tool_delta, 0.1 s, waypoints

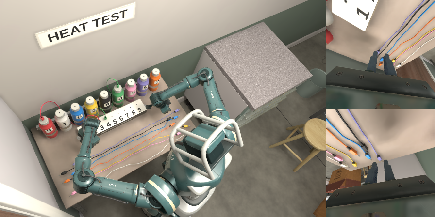R 248 1458 734, 48 85 21, -41 0 91, 19. L -214 1423 448, -19 95 -23, 78 0 -63, 19. Base. Camera 1545, 13 89 44, 99 -15 0

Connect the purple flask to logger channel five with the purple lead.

R493491541492483489500 L484502540511477524500 B501500500
